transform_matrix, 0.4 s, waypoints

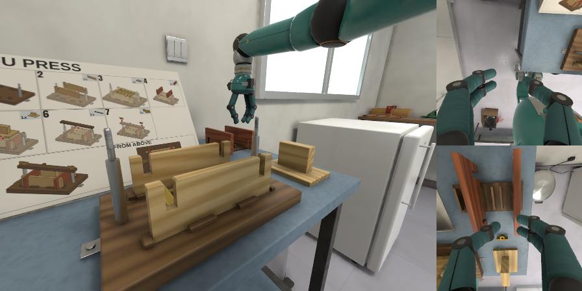R 623 -483 116, 0 1 -100, -1 -100 -1, 27, tips 0 -24 146, 12 20 146, -12 20 146. L 375 243 274, 0 0 -100, 0 -100 0, 44, tips 0 31 146, 12 -30 147, -12 -30 147. Base. Head -36 15. Camera 177 -55 181, 78 -57 -26, -59 -81 0
right matrix: 1.000 -0.014 -0.002 0.623 -0.014 -1.000 0.005 -0.483 -0.002 -0.005 -1.000 0.116; gripper: 0.027; thumb: 0.000 -0.024 0.146; index: 0.012 0.020 0.146; middle: -0.012 0.020 0.146
left matrix: 1.000 0.001 0.000 0.375 0.001 -1.000 0.000 0.243 0.000 0.000 -1.000 0.274; gripper: 0.044; thumb: 0.000 0.031 0.146; index: 0.012 -0.030 0.147; middle: -0.012 -0.030 0.147
base: 0.000 0.000 0.000
head: -0.629 0.261

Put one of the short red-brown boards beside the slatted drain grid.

right matrix: 1.000 -0.015 0.003 0.632 -0.015 -1.000 0.000 -0.494 0.003 0.000 -1.000 0.111; thumb: 0.000 -0.022 0.145; index: 0.012 0.021 0.146; middle: -0.012 0.021 0.146
left matrix: 1.000 0.001 0.000 0.375 0.001 -1.000 -0.001 0.243 0.000 0.001 -1.000 0.274; thumb: 0.000 0.032 0.146
